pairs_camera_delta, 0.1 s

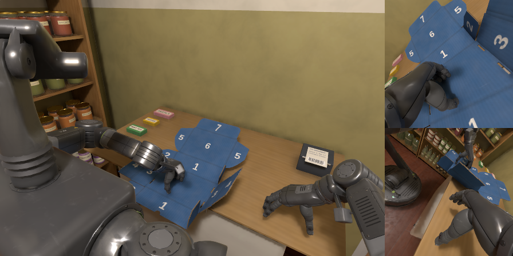R 269 264 620, -1 87 49, -85 -26 45, 96, tips 15 -12 123, 21 106 124, 4 107 125, -13 107 122, -28 104 103. L -67 212 821, 0 87 49, -50 42 -76, 60, tips 15 -12 124, 21 -86 125, 4 -87 125, -12 -86 122, -27 -88 109. Base. Camera 1469, 1 -87 -49

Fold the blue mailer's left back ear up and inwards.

R: position x=+0 y=-1 z=+0 rotation rx=+0.0 ry=+0.2 rz=+0.1 thumb thumb_x=+0 thumb_y=+0 thumb_z=+0 index index_x=+0 index_y=+0 index_z=+0 middle middle_x=+0 middle_y=+1 middle_z=+0 ring ring_x=+0 ring_y=+0 ring_z=-1 little little_x=+0 little_y=+0 little_z=+0 | L: position x=-3 y=+10 z=+3 rotation rx=-1.1 ry=-0.5 rz=+1.1 grip=+1 thumb thumb_x=+0 thumb_y=+2 thumb_z=+0 index index_x=+0 index_y=+1 index_z=+0 middle middle_x=+0 middle_y=+1 middle_z=+1 ring ring_x=+0 ring_y=+0 ring_z=+0 little little_x=-1 little_y=+0 little_z=+0 | base forward=+0 left=+0 turn_left=+0.0
